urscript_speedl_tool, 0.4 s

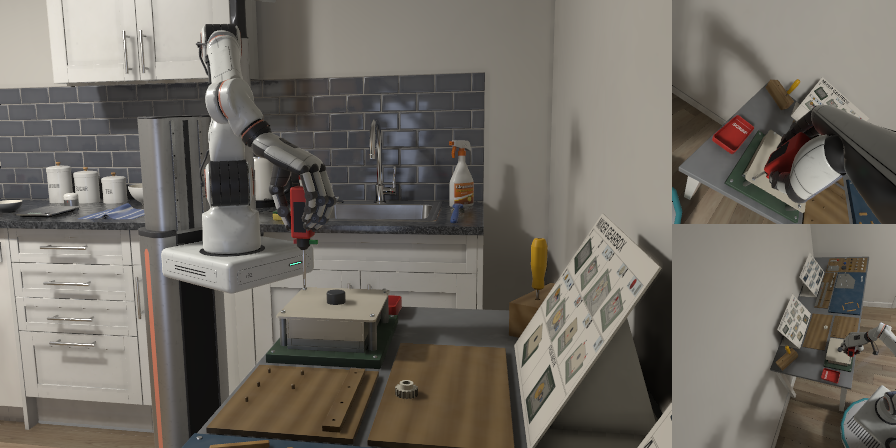R -76 239 1424, 3 100 -3, 98 -3 -21, 35, tips 22 39 176, 30 95 178, 6 95 178, -17 88 173, -39 91 155. Base. Camera 471, 0 17 99, 100 2 0

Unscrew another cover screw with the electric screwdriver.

speedl(in_tool([-0.001, -0.001, -0.003, 0.00, 0.00, 0.00]), a=5)
rq_move(217)
set_thumb([0.000, 0.000, 0.000])
set_index([0.000, 0.000, 0.000])
set_middle([0.000, 0.000, 0.000])
set_ring([0.000, 0.000, 0.000])
set_little([0.000, 0.000, 0.000])
set_base([0.000, 0.000, 0.000])
